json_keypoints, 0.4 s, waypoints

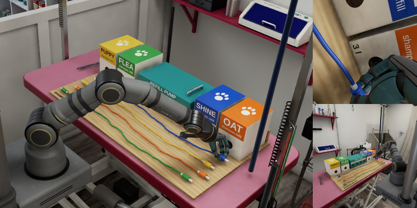R 552 -368 878, 5 -41 -91, 100 5 3, 12, tips 13 24 105, 18 48 106, 3 49 105. Base. Camera -536 -992 1889, 63 55 -55, 69 -72 7
{"arm": {"points": [546.3, -318.5, 987.1, 536.1, -368.6, 877.3, 568.2, -367.1, 878.4], "thumb": [12.6, 24.1, 104.8], "index": [18.2, 48.5, 106.4], "middle": [3.4, 49.1, 105.0]}, "base": [0.0, 0.0, 0.000]}

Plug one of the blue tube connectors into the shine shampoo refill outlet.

{"arm": {"points": [521.2, -282.9, 1005.1, 523.5, -343.4, 901.0, 542.2, -336.4, 899.3], "thumb": [14.6, 41.1, 99.8], "index": [16.9, 37.9, 101.3], "middle": [3.5, 45.0, 103.1]}, "base": [0.1, 0.5, 0.001]}
